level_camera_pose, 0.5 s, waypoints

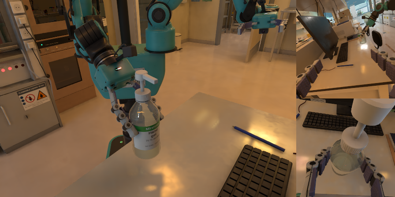R -21 266 369, 50 67 -54, -73 0 -68, 68. L 386 141 717, -55 11 -83, -82 13 56, 116. Camera 393, -2 48 87, 100 5 0
R495566342550567446427500432068 L596535429445511417418513556116

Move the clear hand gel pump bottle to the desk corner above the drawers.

R533567370562567460446500416058 L597535429445511417418513556116
